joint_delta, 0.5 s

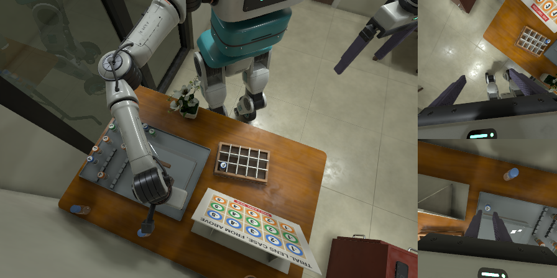R joints 77 56 -78 58 -96 87 42, 536 -500 128, 1 1 -100, -65 -76 -1, 32. L joints 106 32 -74 97 -72 112 -109, 420 133 379, 0 0 -100, 0 -100 0, 128. Torso joints 365. Base. Camera 652 -419 852, -34 15 -93, 38 93 1

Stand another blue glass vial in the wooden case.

R461482494471497456490500 B500500500
